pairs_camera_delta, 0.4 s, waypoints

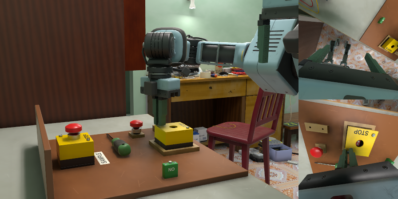R 30 59 892, 1 98 18, 67 13 -73, 8. L 267 -77 596, 1 98 19, -61 -14 78, 110. Base. Camera 312, -1 -98 -19

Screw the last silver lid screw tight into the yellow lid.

R: position x=+0 y=+2 z=+1 rotation rx=+0.4 ry=+51.3 rz=+9.9 grip=-8 | L: position x=+0 y=+0 z=+0 | base forward=+0 left=+0 turn_left=+0.0
